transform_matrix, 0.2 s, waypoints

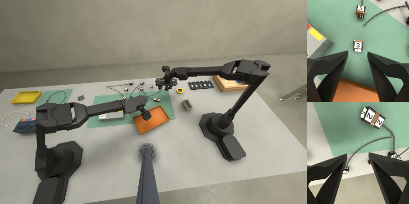R 402 -189 71, 29 18 -94, 2 98 20, 43. L 302 38 48, 42 26 -87, 51 -86 -1, 38. Camera -90 -15 655, 55 -12 -83, -21 -98 0
right matrix: -0.957 0.025 0.289 0.402 0.081 0.980 0.183 -0.189 -0.279 0.199 -0.940 0.071; gripper: 0.043
left matrix: 0.749 0.509 0.425 0.302 0.435 -0.861 0.264 0.038 0.500 -0.013 -0.866 0.048; gripper: 0.038

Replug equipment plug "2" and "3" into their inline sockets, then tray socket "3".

right matrix: -0.728 -0.599 0.335 0.428 -0.607 0.789 0.093 -0.198 -0.320 -0.136 -0.938 0.070
left matrix: 0.749 0.511 0.422 0.302 0.441 -0.860 0.258 0.037 0.494 -0.007 -0.869 0.049
